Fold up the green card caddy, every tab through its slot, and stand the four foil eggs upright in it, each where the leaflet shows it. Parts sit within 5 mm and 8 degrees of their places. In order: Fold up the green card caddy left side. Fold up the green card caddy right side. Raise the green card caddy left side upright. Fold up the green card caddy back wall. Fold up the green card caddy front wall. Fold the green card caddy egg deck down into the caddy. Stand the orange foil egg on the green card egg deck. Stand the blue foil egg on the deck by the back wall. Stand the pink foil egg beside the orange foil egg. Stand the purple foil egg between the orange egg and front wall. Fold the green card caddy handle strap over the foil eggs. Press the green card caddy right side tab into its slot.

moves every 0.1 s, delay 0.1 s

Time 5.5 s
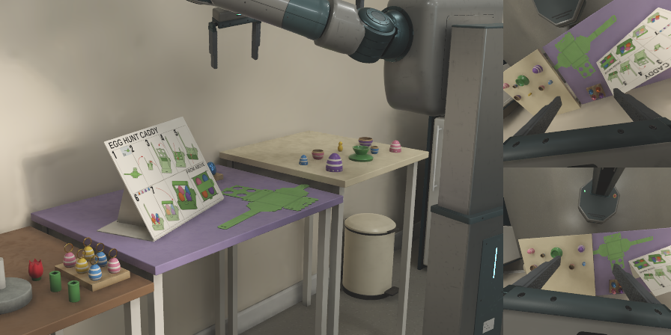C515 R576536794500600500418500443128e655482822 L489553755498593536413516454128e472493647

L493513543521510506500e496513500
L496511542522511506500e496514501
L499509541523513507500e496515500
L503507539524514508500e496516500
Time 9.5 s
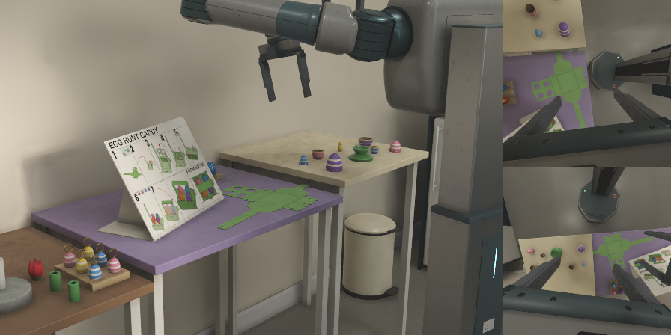C515 R576536795500600500418500443128e655482822 L531580750519598496573483434128e471506682

L478499509504507513500e502501508
L482498508503505511500e502501508
L486498506502504509500e501501506
L489498505502503507500e501501505
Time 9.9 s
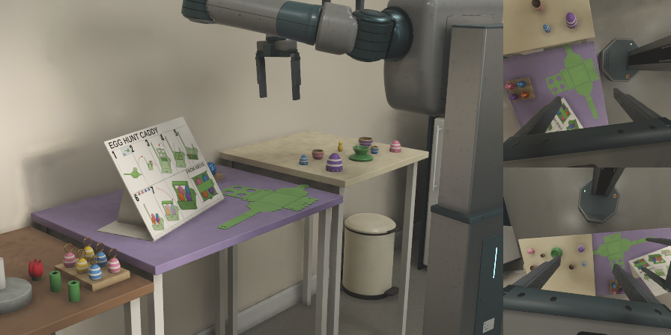C515 R576536795500600500418500443128e655482822 L523580753506600499570495429128e472506684

L493498503501502505500e501502505
Le501501504
L499499500500501502500
hold
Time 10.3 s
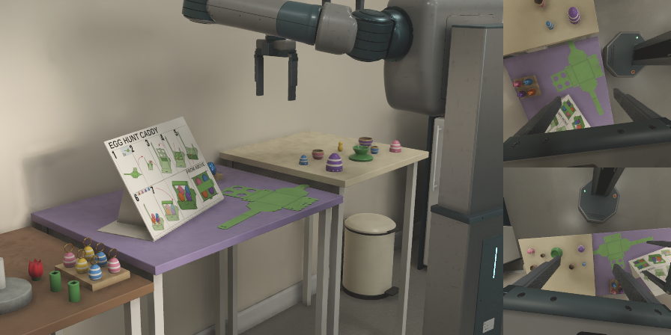C515 R576536795500600500418500443128e655482822 L521580754501600500568499427128e472506685

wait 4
L502498499
hold
hold
hold
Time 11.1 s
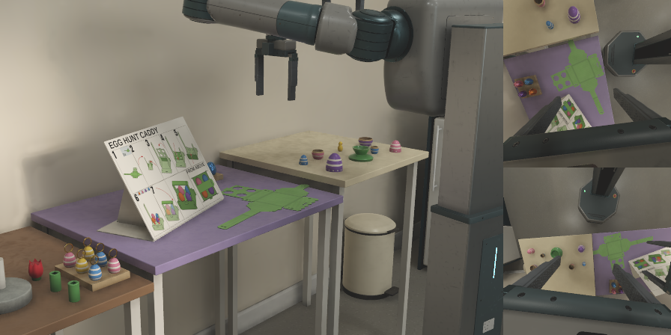C515 R576536795500600500418500443128e655482822 L521579754500600500568500427128e472506685

L502499499
B499504506
B496513521
R500499497 B492524538
B489533551
